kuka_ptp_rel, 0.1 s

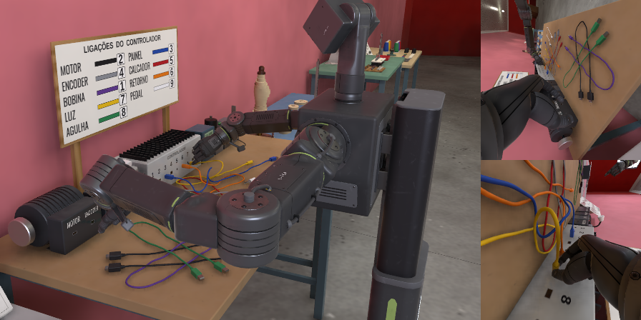R joints 57 58 -64 66 130 -46 -132, 637 -350 52, 74 5 -68, -6 100 1, 1, tips 12 29 104, 13 49 105, 6 38 52, -9 36 47, -19 35 43. L joints 129 95 -128 109 -56 58 77, 450 369 168, 57 -5 -82, 8 100 0, 17, tips 13 -18 105, 13 -60 106, 6 -36 62, -8 -33 56, -18 -33 50. Torso joints 710. Base. Camera -175 1148 652, 37 -87 -33, -92 -40 2

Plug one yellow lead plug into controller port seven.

R: PTP_REL {A1 0.01, A2 -0.07, A3 0.02, A4 -0.12, A5 -0.02, A6 -0.05, A7 -0.02}
R: GRIP(0.0)
R: SET_thumb({thumb_x 1.3, thumb_y 0.4, thumb_z -0.9})
L: PTP_REL {A1 -0.02, A2 -0.07, A3 -0.04, A4 -0.06, A5 0.05, A6 -0.04, A7 -0.03}
L: GRIP(17.6)
